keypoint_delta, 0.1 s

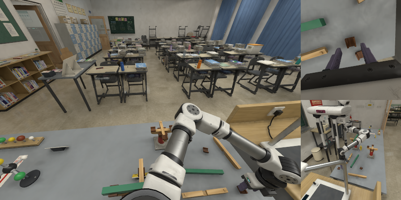R 465 625 138, 0 100 0, 100 0 -2, 52. Base. Camera 682, 0 59 81, 100 0 0

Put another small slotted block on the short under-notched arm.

R500510501500500500500500500
